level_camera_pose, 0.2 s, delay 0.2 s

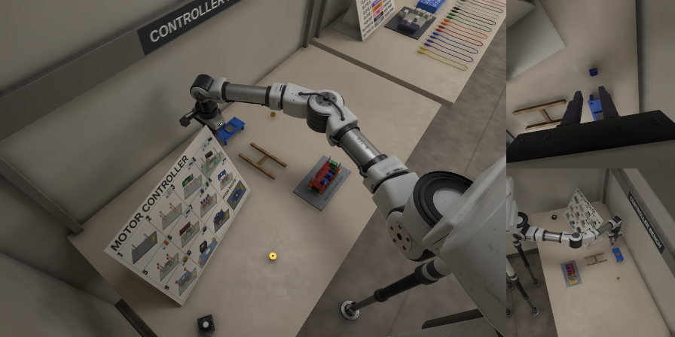R -130 812 691, 2 100 2, -76 0 65, 30. Base. Camera 900, 2 83 56, 100 -2 0
R468703423502600502424500565030 B500500500

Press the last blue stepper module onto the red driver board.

R462710421500600500424499565030
